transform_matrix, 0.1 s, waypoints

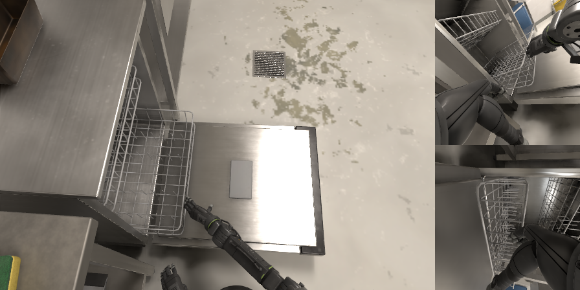R 509 -267 258, 59 -51 -62, 73 67 14, 81, tips 13 -10 103, 18 89 104, 4 89 105, -11 90 102, -24 88 86. L 341 -40 306, 15 -13 -98, -98 10 -16, 81, tips 13 10 103, 18 -89 104, 3 -90 105, -11 -90 102, -24 -88 86. Camera 221 -118 1484, 32 -28 -90, -66 -75 0
right matrix: -0.345 0.727 0.593 0.509 0.536 0.672 -0.511 -0.267 -0.770 0.142 -0.622 0.258; gripper: 0.081; thumb: 0.013 -0.010 0.103; index: 0.018 0.089 0.104; middle: 0.004 0.089 0.105; ring: -0.011 0.090 0.102; little: -0.024 0.088 0.086
left matrix: -0.118 -0.982 0.149 0.341 -0.987 0.099 -0.127 -0.040 0.110 -0.162 -0.981 0.306; gripper: 0.081; thumb: 0.013 0.010 0.103; index: 0.018 -0.089 0.104; middle: 0.003 -0.090 0.105; ring: -0.011 -0.090 0.102; little: -0.024 -0.088 0.086

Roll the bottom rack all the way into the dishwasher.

right matrix: -0.416 0.609 0.675 0.607 0.370 0.791 -0.486 -0.171 -0.830 0.048 -0.555 0.265; middle: 0.004 0.092 0.104
left matrix: -0.118 -0.982 0.150 0.340 -0.987 0.099 -0.128 -0.040 0.110 -0.163 -0.980 0.306
